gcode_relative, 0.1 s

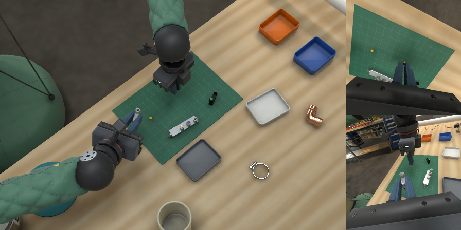R 837 -163 124, 0 89 -45, 100 0 0, 11. L 880 -7 55, 0 0 -100, 30 95 0, 6. Camera 1171 -609 1201, -21 41 -89, 92 38 -4

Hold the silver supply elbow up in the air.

T1 G91 G1 X0.0 Y0.0 Z0.0 A0.0 B0.0 C0.0 S0.0
T2 G91 G1 X-1.1 Y-1.0 Z1.7 A-0.2 B-0.9 C0.0 S0.1
